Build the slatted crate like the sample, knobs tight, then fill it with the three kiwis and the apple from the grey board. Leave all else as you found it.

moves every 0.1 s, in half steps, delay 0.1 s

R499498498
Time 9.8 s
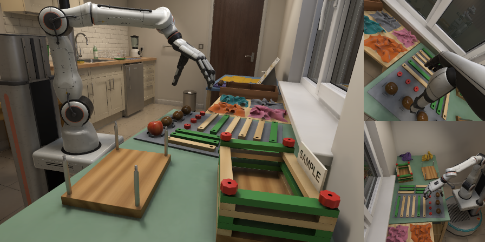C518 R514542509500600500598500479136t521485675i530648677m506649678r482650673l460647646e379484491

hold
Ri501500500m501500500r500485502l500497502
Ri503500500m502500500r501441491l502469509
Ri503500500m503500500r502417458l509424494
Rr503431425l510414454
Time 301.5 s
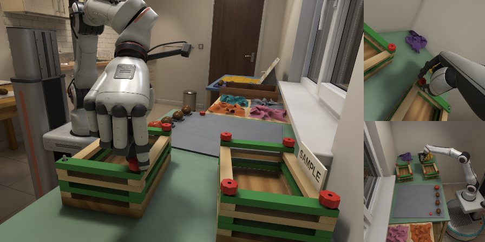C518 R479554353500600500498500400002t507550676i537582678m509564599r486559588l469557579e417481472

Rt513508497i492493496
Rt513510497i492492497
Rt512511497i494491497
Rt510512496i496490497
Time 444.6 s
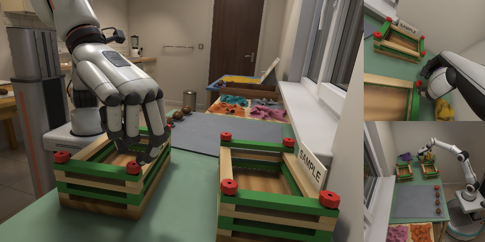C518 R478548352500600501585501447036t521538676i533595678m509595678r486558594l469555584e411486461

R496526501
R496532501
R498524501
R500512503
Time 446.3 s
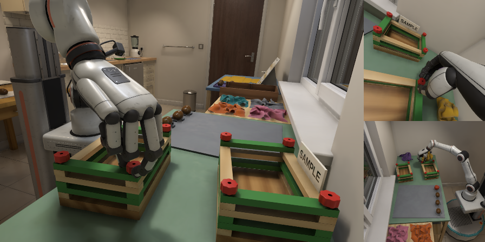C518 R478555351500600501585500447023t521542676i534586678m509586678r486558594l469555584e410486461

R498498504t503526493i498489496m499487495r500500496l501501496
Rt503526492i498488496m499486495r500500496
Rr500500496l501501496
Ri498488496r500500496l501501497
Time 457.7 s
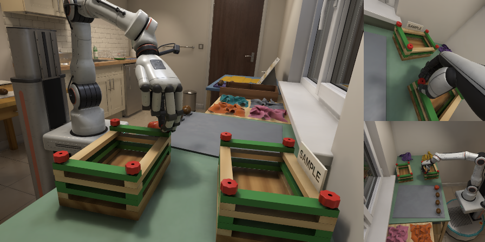C518 R490555407500600500546500411017t521545676i535584679m509583677r486559582l470559574e398470505

R500500503500526500500t504528491i496483494m499489495r499502498
R498500501500532500500t506531489i495482493m499486494
R498500501501536502500t508535487i495480492m499484492r500502499
R498500501501538502500t509536486m499482492
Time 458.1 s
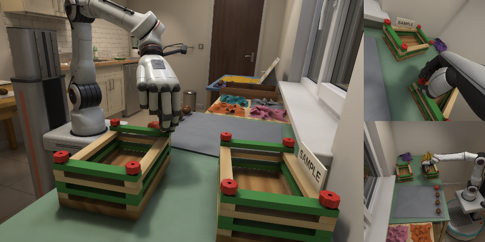C518 R490555407501600500528500404017t517545676i534583678m509584678r485560580l469559572e399470504

R497498500498538501500t511536486i496480492
R497498500498536501500
R497500500501536502500
R499500498501538502500t514536486m499482491
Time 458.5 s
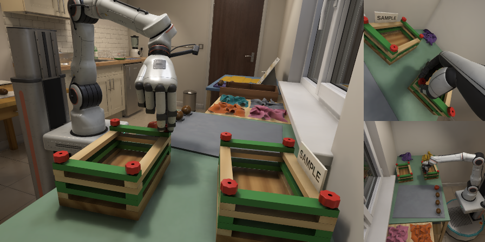C518 R490555408501600500500500400016t515546676i535582678m509585678r486561579l469559572e402470502

R499498498501538502500
R497498500501538502500
R497498500501538502500t517536486
R497500500501538502500
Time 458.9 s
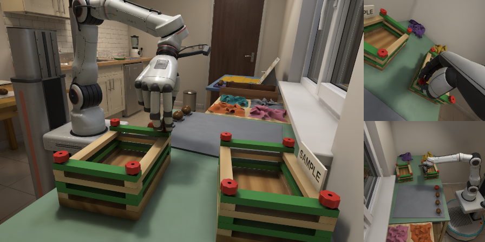C518 R490555408501600500473500404015t514546675i535582678m509584678r486561579l469559572e409472499

R497500500501538502500
R497498500501536502500t519536486i495481492
R497498500503528500500
R497500500503518500500
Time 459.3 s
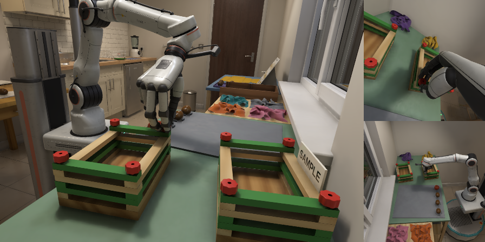C518 R490555407501600499449500414015t517546676i535581677m509585678r486561579l469559572e416474495

R497500500501514502500
R496498501501514502500
R496498501500514500500t518536485m499481491
R496500501502514499500
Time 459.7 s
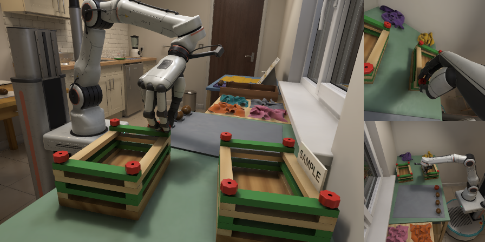C518 R490555407500600500441500420015t517546676i535580677m509585678r486561579l469559572e419475493

R496500501503514500500
R497500500501516502500
R497498500500516500500
R496500501500514500500
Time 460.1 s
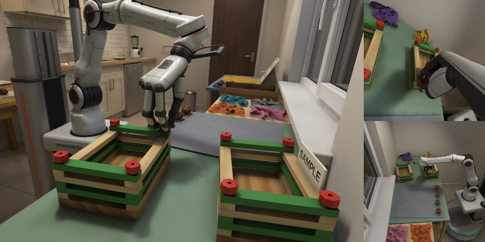C518 R490555407500600500433500426015t519546676i535580677m509585678r486561579l469559572e422477491

R498498501500498500500
hold
hold
hold
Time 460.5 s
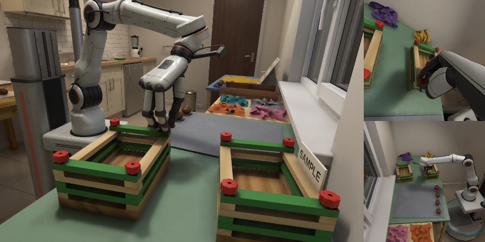C518 R490555407500600500433500425015t520546676i535581677m509585678r486561579l469559572e422477491

R497498500t516536485i495481492
Rt512526491i496486495m499487494
Rt504508499i499496499m500496499
Rt500499500i500501500m500501500
Rt500499500i500502500m500501500
Rt501499499m500502499
R498500501500500500500t501499500i500502500m500502500
